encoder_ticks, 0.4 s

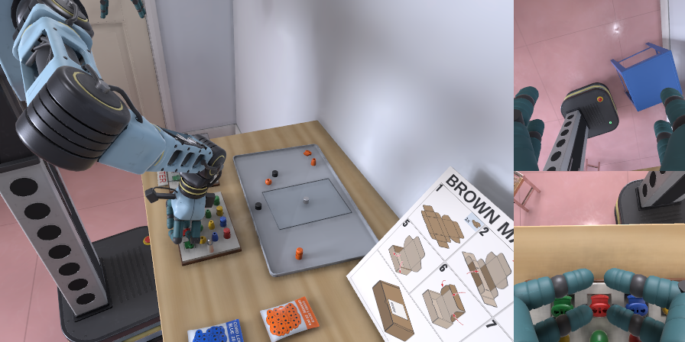R joints 47 95 -96 125 77 -64 -49, 182 -370 16, -34 6 -94, 15 99 0, 7, tips 19 -12 109, 19 12 109, -19 14 109, -19 -14 109. L joints 109 117 -98 125 -92 103 -14, 276 478 247, 0 0 -100, 92 -38 0, 112, tips 19 66 131, 19 -66 131, -19 -66 131, -19 66 131. Torso joints 729. Base. Camera 99 -921 660, 34 68 -65, 90 -45 1
2585,3124,956,3469,2925,1322,1486,7,19,-12,109,19,12,109,-19,14,109,-19,-14,109,3292,3378,936,3471,1004,3219,1891,112,19,66,131,19,-66,131,-19,-66,131,-19,66,131,729,0,0,2048

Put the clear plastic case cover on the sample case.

2586,3128,958,3471,2927,1319,1483,16,19,-15,109,19,16,109,-19,17,109,-19,-16,109,3292,3378,936,3471,1004,3219,1891,112,19,66,131,19,-66,131,-19,-66,131,-19,66,131,729,0,0,2048
